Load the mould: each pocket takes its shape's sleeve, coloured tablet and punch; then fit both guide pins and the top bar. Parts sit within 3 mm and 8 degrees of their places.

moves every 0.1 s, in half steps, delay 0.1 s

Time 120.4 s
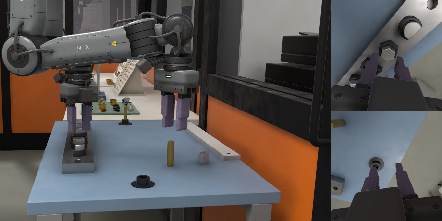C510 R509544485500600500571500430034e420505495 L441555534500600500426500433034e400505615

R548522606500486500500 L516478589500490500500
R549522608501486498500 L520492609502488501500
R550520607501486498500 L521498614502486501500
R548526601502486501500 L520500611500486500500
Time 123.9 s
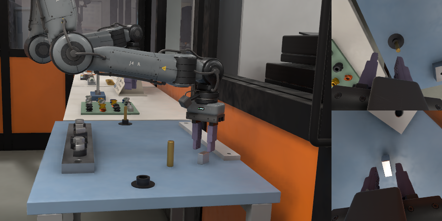C510 R528569527500600500584500445034e444503496 L465543658500600500467500406034e389504611

R500520500502500501474
R500514500
R500508500
hold
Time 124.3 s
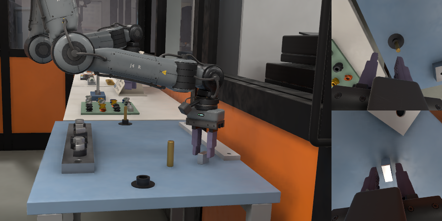C510 R528572527500600501584501445026e445503496 L465543658500600500467500406034e389504611

hold
hold
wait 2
R499484502
R493468503
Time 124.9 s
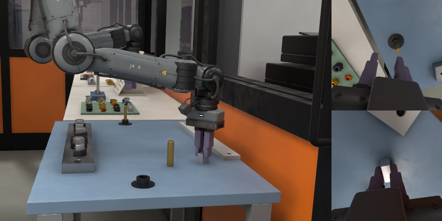C510 R528572527500600501584501445016e444503496 L465543658500600500467500406034e390504611

R466454509500508500500
R432446513499518502500
R403458520499524502500
R388474525500528500500
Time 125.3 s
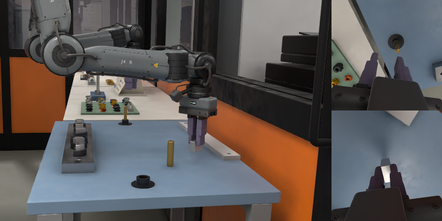C510 R518561530500600500578500438016e432505494 L465543658500600500467500406034e390504611

R381486525500528500500
R378494525499528502500
R378500525499530502500
R380500526502530501500
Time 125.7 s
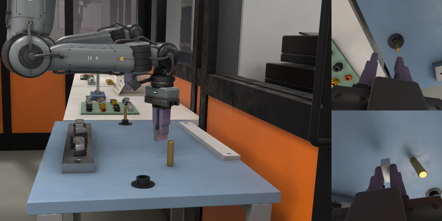C510 R491559536500600500563500422016e416504482 L465543658500600500467500406034e390504611

R380500526502530501500
R380502526500530500500
R380500526500530500500
R381500525502530501500
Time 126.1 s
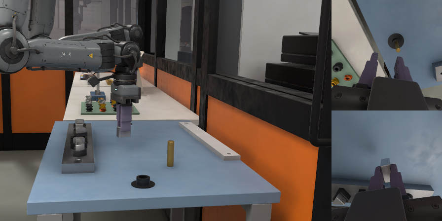C510 R464559542501600500543499410016e414500466 L465543658500600500467500406034e390504611

R388500525501528503500
R401500524499524502500
R430500516500516500500
R458502509500510500500
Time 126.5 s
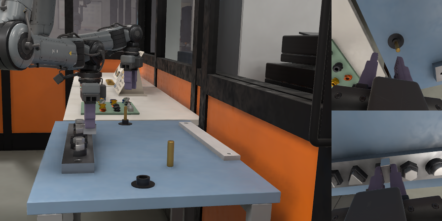C510 R441559547500600499524499403016e423499459 L465543658500600500467500406034e389504611

R481500504
R496500502502502501500
R502500501
hold
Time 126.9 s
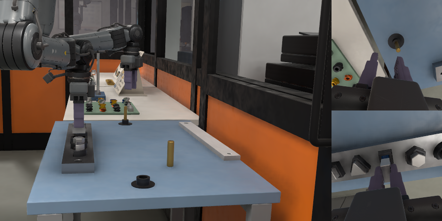C510 R437559548500600500520500402016e423499459 L465543658500600500467500406034e390504611

hold
R503508499
R501516498499500497500
R500520500
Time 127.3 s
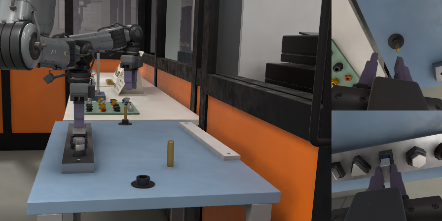C510 R437560548500600500520500402016e424499459 L465543658500600500467500406034e390504611

R502520501
R499518502
R500520500500500500510
R500512500500500500507
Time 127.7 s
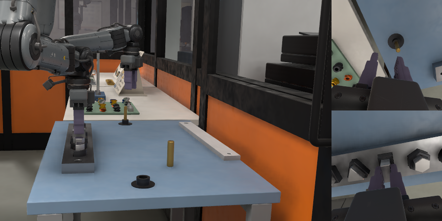C510 R437565548501600500520500402016e422499460 L465543658500600500467500406034e389504611

R500504500
hold
hold
hold
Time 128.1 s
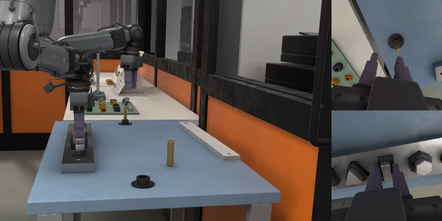C510 R437566548501600500520500402023e422499460 L465543658500600500467500406034e390504611

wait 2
R500472500
R505446496
R533456486
R561480476500500500512
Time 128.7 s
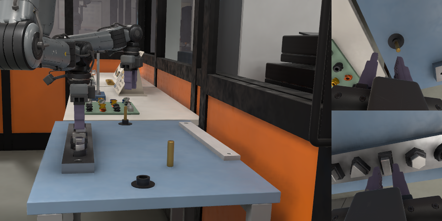C510 R440558546501600500520500402023e424498458 L465543658500600500467500406034e390504611

R583492464
R600496458
R607498453
R608500451
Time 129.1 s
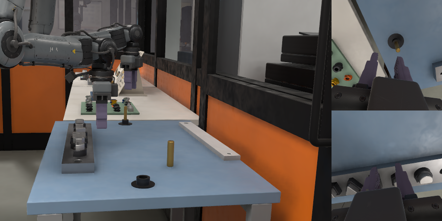C510 R461557537500600501520501402035e411499462 L465543658500600500467500406034e390504611

R608502451
R608502451
R609500454498500499500
R608498456
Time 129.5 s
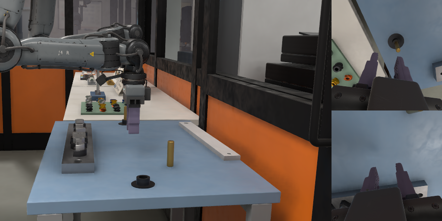C510 R484557526500600500520500402035e409502476 L465543658500600500467500406034e389504611

R601500459
R587500462
R562500474
R537500484500500500500
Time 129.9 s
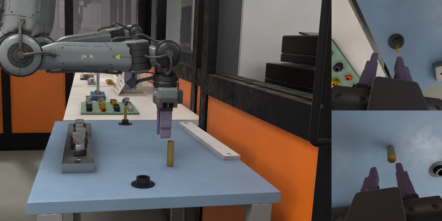C510 R503557518500600500520500402035e419504486 L465543658500600500467500406034e389504611

R517502492
hold
hold
hold
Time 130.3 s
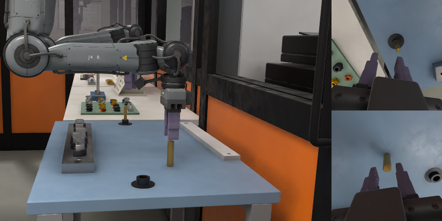C510 R505557517500600500520500402035e420505487 L465543658500600500467500406034e389504611

R500512500
R500526500498500499500
R500532500
R500530500500500500473
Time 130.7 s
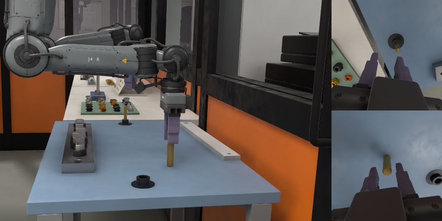C510 R505562517500600500520500402035e420505487 L465543658500600500467500406034e390504611

R500520500
R500512500
hold
hold
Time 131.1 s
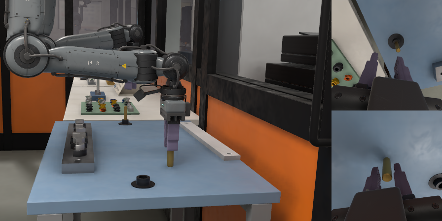C510 R505565517500600500520500402017e420505488 L465543658500600500467500406034e390504611

hold
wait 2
R499486502
R491472499
R466464490
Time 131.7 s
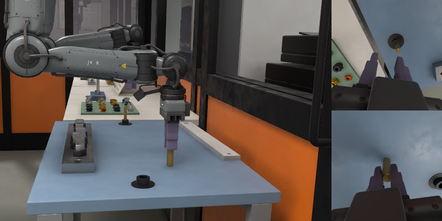C510 R505563517500600500520500402017e419505487 L465543658500600500467500406034e390504611

R437462480
R411470475
R396482473
R391492469
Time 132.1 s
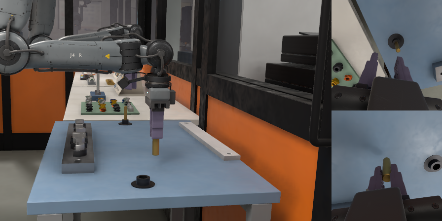C510 R489556513501600500520500402017e403501478 L465543658500600500467500406034e390504611

R389498468
R391498469
R393500470
R400500473
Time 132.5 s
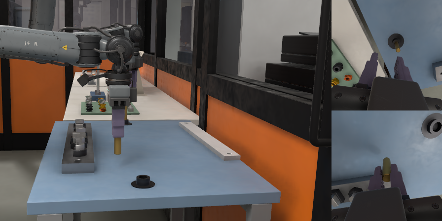C510 R465555506501600500520500402017e381488467 L465543658500600500467500406034e390504611

R413500476
R439500484
R463498490
R484498495
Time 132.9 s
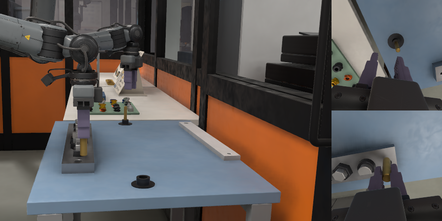C510 R448555502500600500520500402017e371477460 L465543658500600500467500406034e390504611

R497500498
hold
hold
R500508500
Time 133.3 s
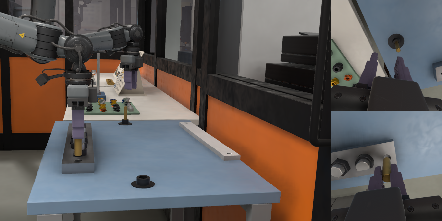C510 R447555501500600500520500402017e370477461 L465543658500600500467500406034e390504611

R498518499
R498520499
R500518500
R501518498
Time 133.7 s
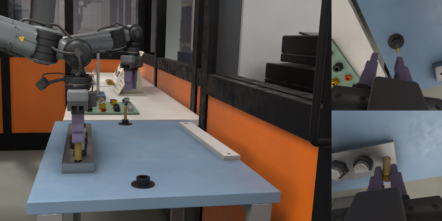C510 R446559501500600500520500402017e369477464 L465543658500600500467500406034e389504611

R500518500500500500510
R500510500500500500508
R500504500
R500500500
